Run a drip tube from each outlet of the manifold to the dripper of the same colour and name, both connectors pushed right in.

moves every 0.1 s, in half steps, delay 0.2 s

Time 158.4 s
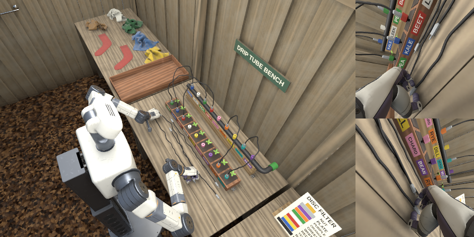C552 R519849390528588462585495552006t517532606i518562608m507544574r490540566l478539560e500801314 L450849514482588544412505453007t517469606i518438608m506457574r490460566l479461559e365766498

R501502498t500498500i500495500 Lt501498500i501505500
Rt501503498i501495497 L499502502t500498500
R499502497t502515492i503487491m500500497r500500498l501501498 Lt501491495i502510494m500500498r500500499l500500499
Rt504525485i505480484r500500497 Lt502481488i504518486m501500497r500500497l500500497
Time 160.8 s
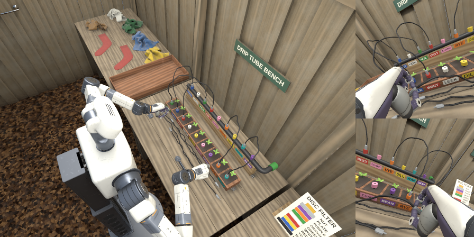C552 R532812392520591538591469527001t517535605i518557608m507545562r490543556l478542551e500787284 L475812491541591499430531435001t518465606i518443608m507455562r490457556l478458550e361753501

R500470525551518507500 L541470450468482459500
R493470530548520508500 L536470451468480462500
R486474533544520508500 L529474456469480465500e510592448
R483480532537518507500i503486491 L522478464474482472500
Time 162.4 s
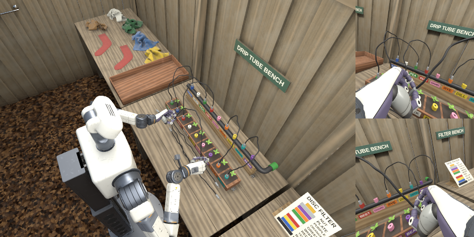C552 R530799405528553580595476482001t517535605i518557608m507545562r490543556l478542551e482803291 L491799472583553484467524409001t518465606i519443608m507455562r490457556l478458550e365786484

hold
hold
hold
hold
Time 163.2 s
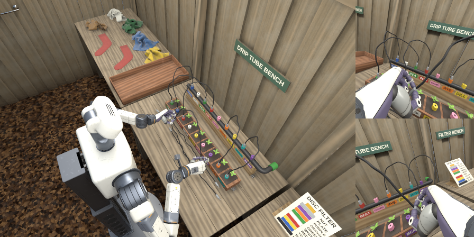C552 R529799405528553580595476482001t517535605i518557608m507545562r490543556l478542551e482803291 L491799472583553484467524409001t518465606i519443608m507455562r490457556l478458550e365786484

R497518555516506509500 L590472506480494487500e587554484
R497520563518508508500 L600472509478492486500e601550483
R495522568520508509500 L607472509479492484500t500488493i503513491e611546477
R492522569522508510500 L607476509481492485500t500485491i503515489l501500501e609536473
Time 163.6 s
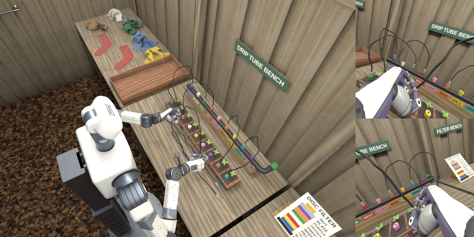C552 R529801411528548583596481478001t517535605i518557608m507545562r490543556l478542551e479808298 L502795472587546482471518406001t518465606i519443608m507455562r490457556l478458550e375793482

R493522571522508510500 L610480508486494488500t501483489i504518487e609526473
R493522574522508510500t502511495i503487491 L612486512490496490500t502480487i505520485e609516473
R503522570519506506500 L613496514493498492500t503478486i505522483e603508475
R512524566517504502500 L615500515497500494500t504476484i505524480e600500475
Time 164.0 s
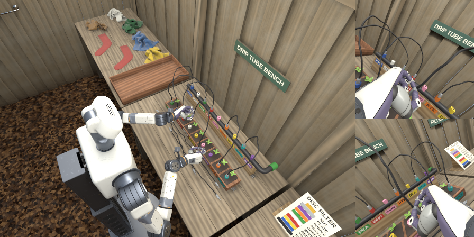C552 R527805426531537588595491471001t517535605i518557608m507545562r490543556l478542551e472814314 L525790474592534481477508403001t517465605i519443608m507455562r490457556l478458551e398801477

R520528555513502501500t501513494i503486491 L612506516499500493500e596492475
R522530542510500499500t502516491i504483488 L605512517499500493500e590488474
R522532526t502519489i504481486 L585530520t505477485e569490474
R520532518t502518490 L562544520e550494475
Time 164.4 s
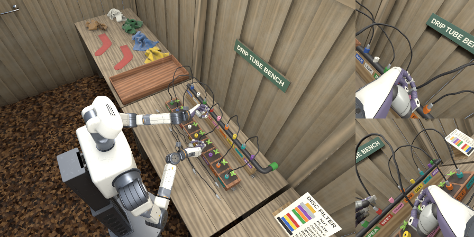C552 R530810440533527591594498467001t518535606i518557608m507545562r490543556l478542551e468816328 L549789477594529480477506403000t515464604i519443608m507455562r490457556l478458551e419801472

R517528511t501514493i503485490m500501499r500501499l500501499 L539546520e530498478
R511522506t501511495i502487492 L524540515e519500483
R505512503 L510524510t507479487i505523482e509500491
R502504501m500499501l500500501 Lt506483490i504520485m500500499r499499498l500500499
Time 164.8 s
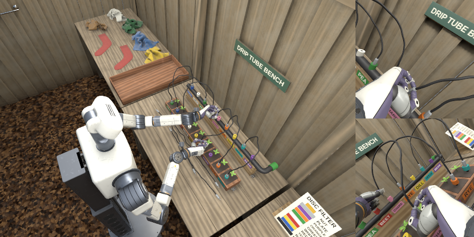C552 R534816445533524591594498467001t518535606i519557608m507545562r490543556l478542551e469816332 L563796480594527480477506403000t514463604i519443608m507455562r490457556l478458551e431799467

Lt506487493i503516488m500499498l499499498
Lt505491496i503512492
Lt504492496i502512492m500499500l500501500
L500500500m500501501r500500501l501501501
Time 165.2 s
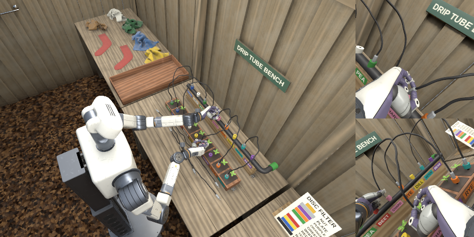C552 R535818445533525591594498467001t518535606i521557608m507545562r490544555l478542551e469816332 L565799482594527480477506403000t515464604i519443608m507455561r490457555l478457550e432799466

R501500498
hold
R501500498
hold
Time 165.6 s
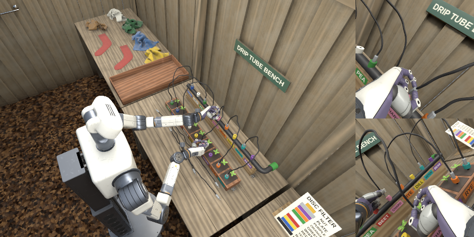C552 R535818445533525591594498467001t517535606i521557608m507545563r490544555l478542551e469816332 L565799482594527480478506403000t517464605i523444608m507455561r490457555l478458550e432799466

hold
hold
Lt503491496m500500501
hold
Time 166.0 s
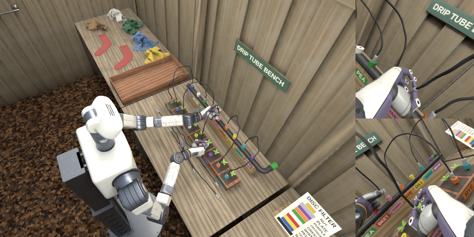C552 R535818445533525591594498467001t517535606i521557608m507545563r490544555l478542551e469816332 L565799482594527480478506403000t517464605i523444608m507455562r490457556l478458550e432799466

hold
hold
Rt503512495i501487491
Lt504491496
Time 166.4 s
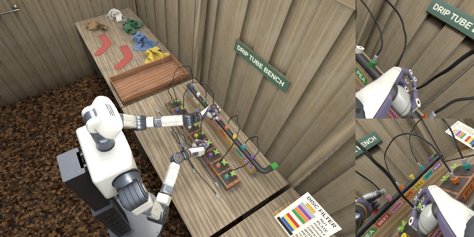C552 R535818445533525591594498467001t517535606i521557608m507545563r490544555l478542551e469816332 L565799482594527480478506403000t517464605i523444608m507455562r490457556l478458550e432799466

hold
hold
hold
hold
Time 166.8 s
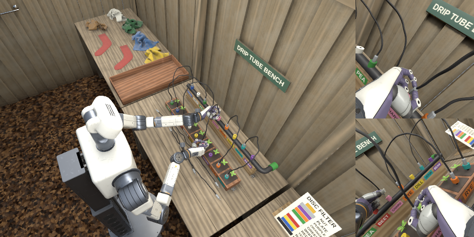C552 R535818445533525591594498467001t519535606i518557608m507545563r490544555l478542551e469816332 L565799482594527480478506403000t518465605i523444608m507455562r490457556l478458550e432799466

Lt504490496i499512491
hold
hold
Li502510494
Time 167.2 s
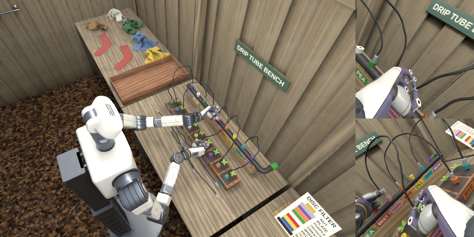C552 R535818445533525591594498467001t519535606i518557608m507545563r490544555l478542551e469816332 L565799482594527480478506403001t519465605i521443608m507455562r490457556l478458550e432799466

hold
hold
hold
Lt499489494
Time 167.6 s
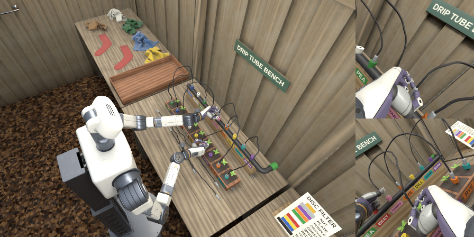C552 R535818445533525591594498467001t519535606i518557608m507545563r490544555l478542551e469816332 L565799482594527480478506403001t522466606i519444607m507455562r490457556l478458550e432799466

hold
hold
hold
Rt500512494i503487492
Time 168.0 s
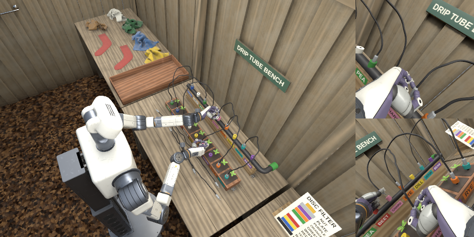C552 R535818445533525591594498467001t519535606i518557608m507545563r490544555l478542551e469816332 L565799482594527480478506403001t521465606i519444607m507455562r490457556l478458550e432799466

hold
L500500500497500501500
R505506498490502492500 L503506504488500509500
R510512499480502487500 L504510505479500518500
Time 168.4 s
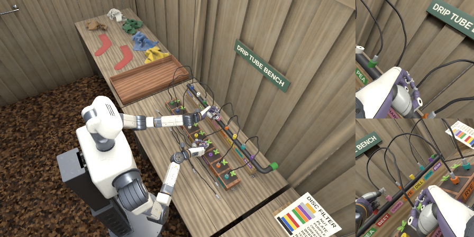C552 R535818445533525591594498467001t519535606i518557608m507545563r490544555l478542551e469816332 L565799482594527480478506403001t521465606i519444607m507455562r490457556l478458550e432799466

R513512501483502489500e517496502 L506514506479500521500t499488493i503512493
R512510502 L507512504484500516500
R510510503498500499500 L506510506490500510500
R506508501 L505508503t498489494i502510494
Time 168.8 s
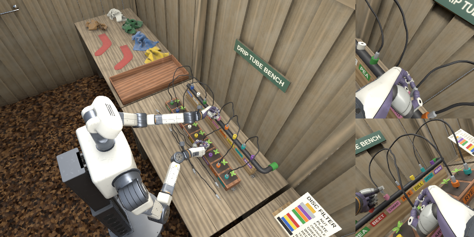C552 R536820445535531588594489466001t519535606i518557608m507545563r490544555l478542551e471815333 L565801482591533477478493403001t521465606i519444607m507455562r490457556l478458550e434796469

R505506503 L504508502
R505506503 L504506500
R502508501 L503506504
R498510499 L501510503
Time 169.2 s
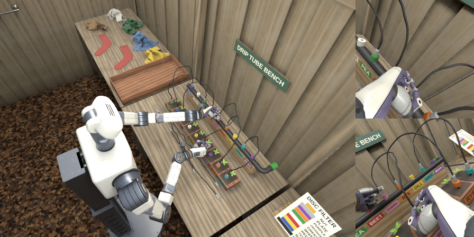C552 R538821445535531588594488467001t519535606i518557608m507545563r490544555l478542551e472815333 L566803483590536475478487403001t520465606i519443607m507455562r490457556l478458550e436794470

R497516501t500515492i504485490 L501514503t499488493i502512493
R497520501t500518490i504482488 L502518501t499485491i503514491
R497522501t501520487i505480485 L502518501t500482489i503517488
R499526502t501522485i506478483 L501520503t499479487i501518487
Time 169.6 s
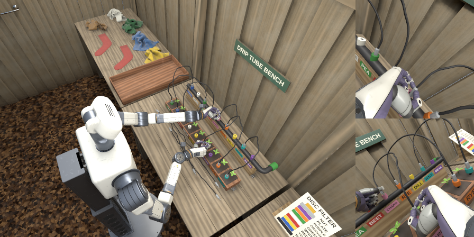C552 R538822445536531588593488467001t520535606i518557608m507545563r490544555l478542551e472815334 L567804483590536475478488403001t520466606i520444607m507455562r490457556l478458550e436795470

R498522504t501525483i506476480 L503514504t500477485i504520485
Ri506475479 Lt500475483i505522483
Rt500525483
hold
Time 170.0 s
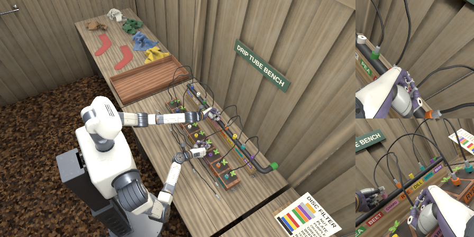C552 R538823445536530588593487466000t520536605i519557608m507545563r490544555l478542551e472815334 L566806482590536475478488403001t521465605i519444606m507455562r490457556l478458550e436795469

hold
L503500504
L503490504e499492513
L503478504e500490516
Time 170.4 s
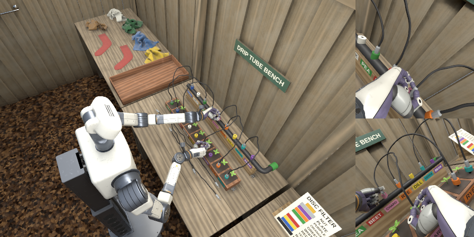C552 R538823445536530588593487466000t521536606i519557608m507545563r490544555l478542551e472815334 L566806482590536475478488403000t521465605i519444607m507455562r490457556l478458550e436795469

L502470501t500477484i505521483
L494474494500502500500t499481488i504519487m500499499r500500499
L487482491t498485491i503515490m500499498r500499498l500499499
L490492492t498489494i502511493
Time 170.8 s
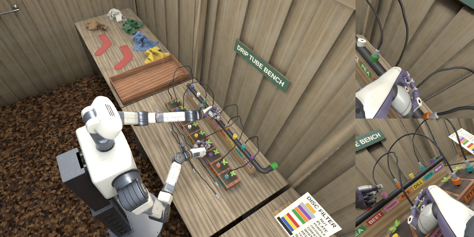C552 R538824446536531588593488467000t521536606i519557608m507545563r490544555l478542551e472815334 L566802483590536475478488403000t520464605i519444607m507455562r490457556l478458550e436794471

Lt499490494r500499500
L502502501m500501501r500500501l501501501
hold
Lt504491496
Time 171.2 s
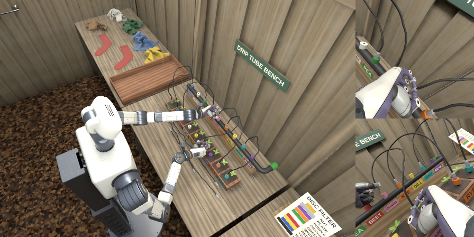C552 R538824446536531588593488467000t520536606i519557608m507545563r490544555l478542551e472815334 L564799481590536475478488403000t516464605i523444608m507454561r490456554l477457549e434794472

hold
hold
hold
hold
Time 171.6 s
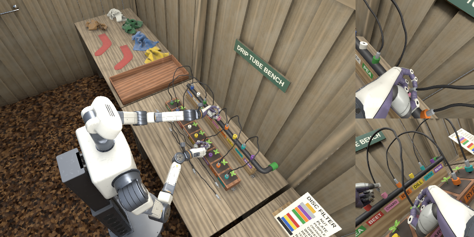C552 R538824446536531588593488467000t521536606i519557608m507545563r490544555l478542551e472815334 L564799481590536475478488403000t515464605i524444607m507455562r490456555l478458550e434794472

hold
Lt506491496m500500501r500501500
hold
hold
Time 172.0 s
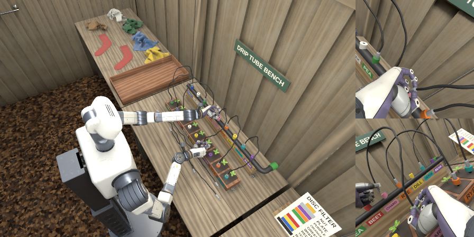C552 R538824446536531588593488467000t521536606i519557608m507545563r490544555l478542551e472815334 L564799481590536475478488403000t515464605i524444607m507455562r490456555l478458550e434794472

hold
hold
Lt504490495i497512492
hold
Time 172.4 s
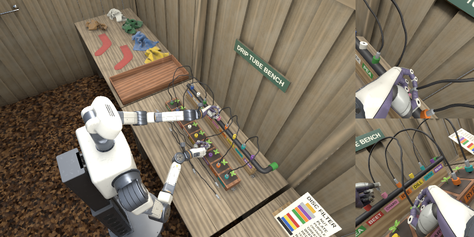C552 R538824446536531588593488467000t521536606i519557608m507545563r490544555l478542551e472815334 L564799481590536475478488403000t517464605i524444608m507455563r490457556l478458550e434794472

Rt499524483i506474478
Li501511493
hold
hold
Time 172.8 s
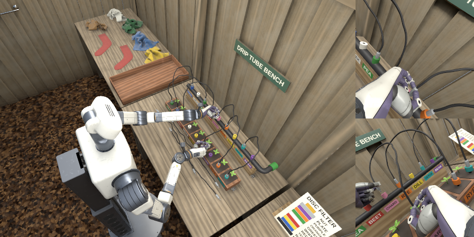C552 R538824446536531588593488467000t520536606i519557608m507545563r490544555l478542551e472815334 L564799481590536475478488403001t520465606i519444607m507455563r490457556l478458550e434794472

hold
hold
hold
hold
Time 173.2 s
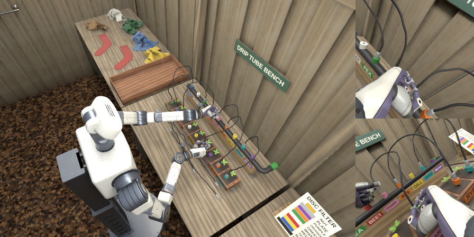C552 R538824446536531588593488467000t520536606i519557608m507545563r490544555l478542551e472815334 L564799481590536475478488403001t521465606i519444607m507455563r490457556l478458550e434794472

hold
hold
L509510512513498489500
L513516521523498479500
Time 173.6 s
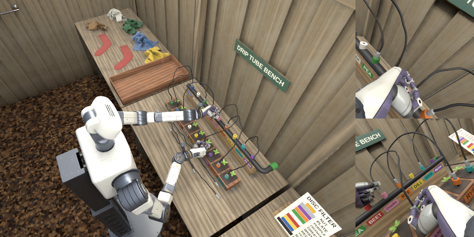C552 R538824446536531588593488467000t520536606i519557608m507545563r490544555l478542551e472815334 L564799481590536475478488403001t521465606i519444607m507455563r490457556l478458550e434794472

L514520517528500474500t500488493i502511493
L510516510526500478500t500485491i503514491
R498518499 L507516504517500486500t501482489i503517488
L507512504t502480488i501519486
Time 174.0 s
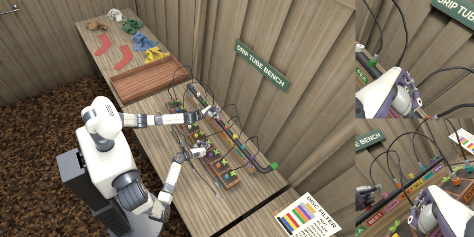C552 R538824446536531588593488467000t520536606i519557608m507545563r490544555l478542551e472815334 L566801484594528479478503403001t521465606i520444607m507455563r490457556l478458550e434798467

Rt498524483i506474477 L509508505i503518487
L507508504t501484491i503515491m500499499r500499499
L504512500t500489494i502511494
L501516498t500487493i502513492m500500499
